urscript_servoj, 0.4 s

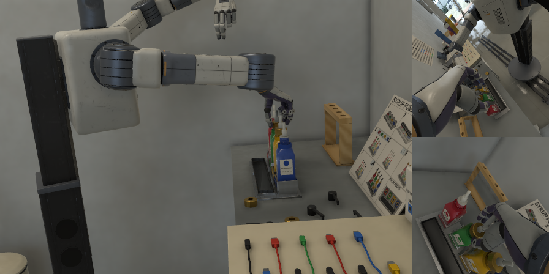R joints 82 11 -94 79 49 -67 70, 637 52 187, 0 1 -100, 99 15 0, 46, tips 15 16 124, 24 78 126, 6 77 125, -10 40 66, -22 40 59. L joints 117 41 -98 65 143 -106 -83, 531 240 493, 0 0 -100, 50 87 0, 50, tips 15 -14 124, 24 -79 125, 6 -79 125, -10 -40 66, -22 -39 59. Torso joints 730. Base. Camera -142 -1372 587, 32 91 -26, 93 -36 -9
servoj([1.4274, 0.1880, -1.6332, 1.3808, 0.8499, -1.1728, 1.2162]) # right
rq_move(132) # right
set_thumb([0.015, 0.016, 0.124]) # right
set_index([0.024, 0.078, 0.126]) # right
set_middle([0.006, 0.077, 0.125]) # right
set_ring([-0.010, 0.040, 0.066]) # right
set_little([-0.022, 0.040, 0.059]) # right
servoj([2.0395, 0.7165, -1.7137, 1.1391, 2.4979, -1.8586, -1.4547]) # left
rq_move(123) # left
set_thumb([0.015, -0.014, 0.124]) # left
set_index([0.024, -0.079, 0.125]) # left
set_middle([0.006, -0.079, 0.125]) # left
set_ring([-0.010, -0.040, 0.066]) # left
set_little([-0.022, -0.039, 0.059]) # left
set_torso([0.730])
set_base([0.000, 0.000, 0.0000])

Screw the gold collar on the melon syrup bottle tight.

servoj([1.4272, 0.1867, -1.6331, 1.3810, 0.8495, -1.1738, 1.2173]) # right
rq_move(191) # right
set_thumb([0.015, 0.027, 0.125]) # right
set_index([0.024, 0.066, 0.126]) # right
set_middle([0.006, 0.065, 0.125]) # right
set_little([-0.021, 0.039, 0.060]) # right
rq_move(122) # left
set_middle([0.006, -0.080, 0.125]) # left
set_base([0.000, 0.000, -0.0005])
